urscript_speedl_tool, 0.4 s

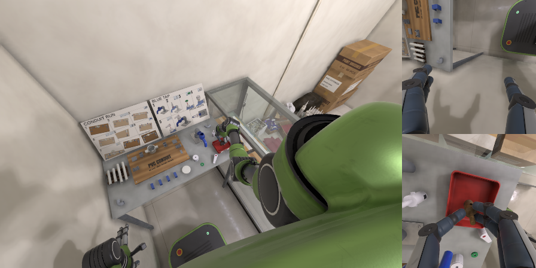R 149 922 617, 8 99 -7, 72 -10 -69, 11, tips 0 -14 144, 12 14 146, -12 14 146. L -295 789 3, -21 90 38, 43 43 -79, 126, tips 0 75 145, 12 -74 147, -12 -74 147. Camera 983, 0 80 59, 100 0 0

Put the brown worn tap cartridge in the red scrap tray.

speedl(in_tool([0.001, -0.001, 0.020, 0.00, 0.00, 0.00]), a=5) # right
rq_move(255) # right
set_thumb([0.000, -0.010, 0.005]) # right
set_index([0.000, 0.006, 0.002]) # right
set_middle([0.000, 0.007, 0.002]) # right
speedl(in_tool([0.000, 0.000, 0.000, 0.00, 0.00, 0.00]), a=5) # left
rq_move(0) # left
set_thumb([0.000, 0.000, 0.000]) # left
set_index([0.000, 0.000, 0.000]) # left
set_middle([0.000, 0.000, 0.000]) # left
